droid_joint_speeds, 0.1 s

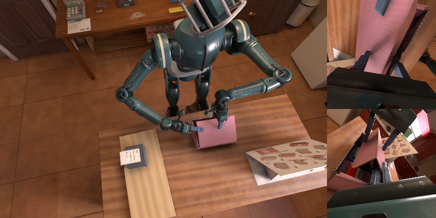R joints 34 53 -56 106 132 -27 -142, 457 -71 990, 30 93 -19, 48 2 88, 7. L joints 90 22 -97 111 68 -85 3, 437 32 990, 33 1 -95, -94 -3 -33, 64. Torso joints 448. Base. Camera 701 -328 1984, -39 7 -92, 22 98 -2

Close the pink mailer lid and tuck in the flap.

[-0.31, -0.15, 0.28, -0.11, 0.07, -0.13, -0.54, 0.87, -0.08, -0.02, -0.24, 0.29, -0.67, -0.04, 0.45, 0.43, 0.001, 0.000, 0.000, 0.00]
